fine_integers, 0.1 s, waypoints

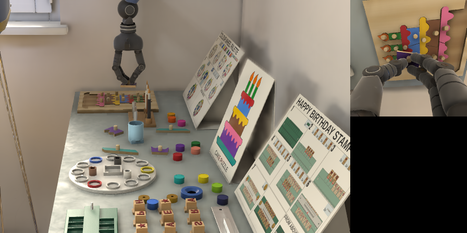R 585 292 92, 1 0 -100, -97 25 -1, 1, tips 0 -13 177, 15 13 179, -15 7 177. Camera 292 -1867 648, 21 93 -31, 98 -21 2
58501,29201,9200,-19232,24827,-110,73,0,-1319,17693,1517,1262,17890,-1517,746,17721

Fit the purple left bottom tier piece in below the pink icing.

53727,30906,8870,-12651,28839,-122,0,0,-871,17548,1517,573,17612,-1517,783,17733
